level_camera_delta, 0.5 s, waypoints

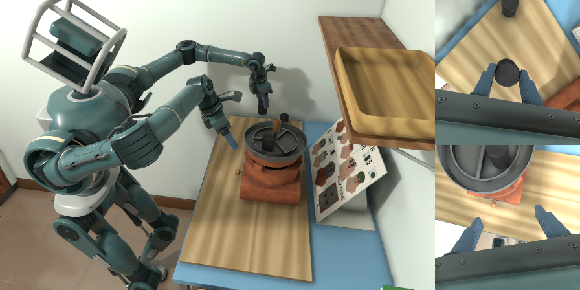R 31 590 807, 42 90 11, 24 1 -97, 90. L 192 699 1203, 22 97 11, 43 0 -90, 40. Base. Camera 876, -1 61 79, 100 2 0

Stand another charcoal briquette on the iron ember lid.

R441521492499500501500 L530431401499511500490 B500501500
